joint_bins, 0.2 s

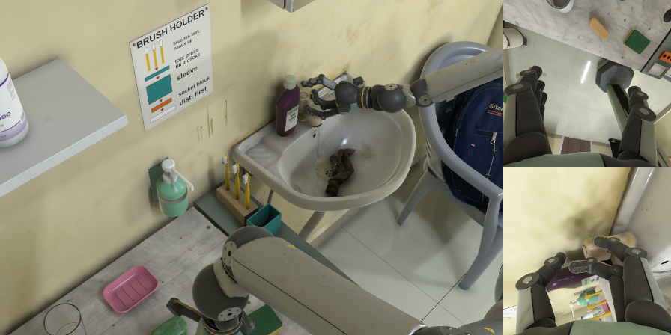R joints 71 66 -109 94 20 -20 -94, 718 -370 186, 94 14 -32, -31 -4 -95, 8, tips 0 -42 145, 23 19 146, 0 -16 121, -23 21 145. L joints -19 133 9 109 -62 33 -142, 460 445 339, 0 0 -100, 0 -100 0, 126, tips 0 76 145, 23 -74 147, 0 -74 147, -23 -74 147. Torso joints 860. Base. Camera 233 755 1259, 34 -57 -75, -85 -53 1

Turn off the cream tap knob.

129 131 127 120 126 155 127 17 128 128 128 128 137 128 128 128 128 128 131 130 129 128 128 129 128 128 128 255 128 128 128 128 128 128 128 128 128 128 128 128 128 128 128 128
